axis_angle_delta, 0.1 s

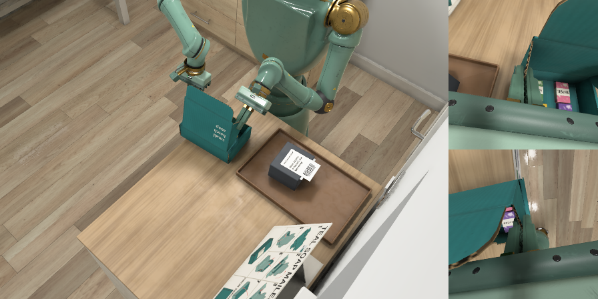R 554 -52 959, 18 1 -98, 12 -99 1, 2. L 543 147 959, 82 2 -58, 1 -100 -2, 2. Base. Camera 1219 616 2061, -43 -34 -84, -64 77 2

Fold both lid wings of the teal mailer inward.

right position: -0.9 0.5 -0.6; rotation: 0.25 -0.48 -0.84 10.1; gripper: 0.0
left position: -0.8 -0.5 -0.8; rotation: -0.13 -0.54 0.83 9.6; gripper: 0.0
base: 0.0 0.0 0.0
